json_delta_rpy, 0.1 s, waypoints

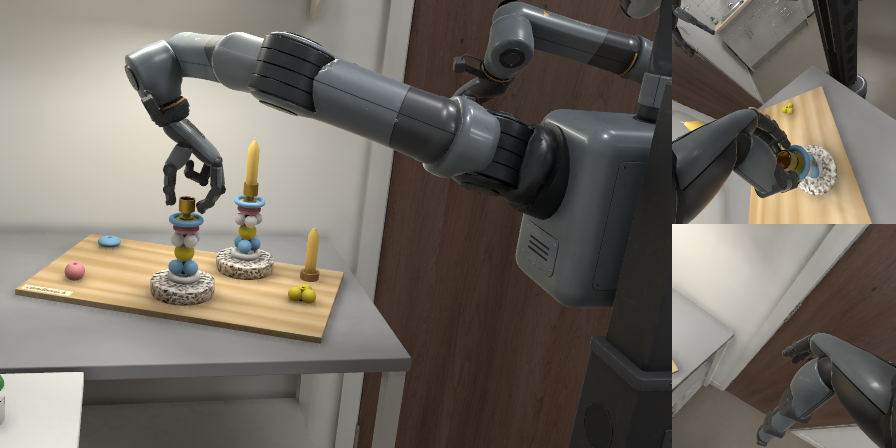R 498 87 1091, 0 0 -100, 100 0 0, 96, tips 17 -13 122, 29 106 123, 6 107 125, -18 107 121. L 405 598 982, -2 19 -98, -2 98 19, 35, tips 17 -21 123, 26 -72 124, 6 -72 125, -13 -40 63. Base. Camera -884 686 1382, 92 -25 -31, -22 -97 11

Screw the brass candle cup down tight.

{"right": {"position": {"x": -0.7, "y": 0.3, "z": 0.9}, "thumb": {"thumb_x": 0.0, "thumb_y": 0.1, "thumb_z": 0.0}}, "left": {"position": {"x": 0.1, "y": -1.6, "z": -0.2}, "rotation": {"roll": 0.5, "pitch": -0.1, "yaw": 38.6}, "grip": 0.37, "thumb": {"thumb_x": -1.0, "thumb_y": 0.5, "thumb_z": 0.0}, "index": {"index_x": -0.3, "index_y": -0.5, "index_z": 0.0}, "ring": {"ring_x": 0.0, "ring_y": 0.0, "ring_z": 4.0}}}
